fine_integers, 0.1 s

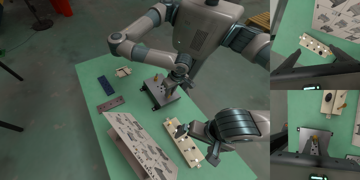R 432 88 101, 0 0 -100, 93 -36 0, 23. L 616 311 182, 0 0 -100, 32 -95 0, 128. Base. Camera 843 190 741, -39 -37 -84, -67 74 -1
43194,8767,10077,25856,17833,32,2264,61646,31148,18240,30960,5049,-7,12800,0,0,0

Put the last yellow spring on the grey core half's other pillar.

43197,8790,10012,25857,17832,27,3764,61653,31159,18228,30973,5053,-7,12800,4,18,1
